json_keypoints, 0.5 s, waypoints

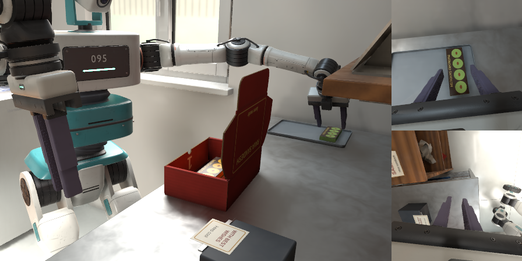R 622 -290 167, 11 11 -99, -99 -4 -11, 28. L 511 723 55, -12 58 -81, 95 31 9, 72. Base. Camera 1093 -454 404, -71 63 -30, 66 75 3
{"right": {"points": [608.5, -302.8, 285.2, 645.5, -288.9, 169.4, 597.6, -290.7, 163.9]}, "left": {"points": [524.5, 653.7, 152.0, 554.2, 737.6, 59.3, 467.0, 709.0, 51.2]}, "base": [0.0, 0.0, 0.000]}

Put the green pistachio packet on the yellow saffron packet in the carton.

{"right": {"points": [608.8, -303.3, 285.3, 645.8, -289.3, 169.4, 597.9, -291.2, 164.0]}, "left": {"points": [524.4, 655.1, 121.0, 544.8, 735.9, 27.4, 476.5, 713.5, 21.0]}, "base": [0.0, 0.1, 0.000]}
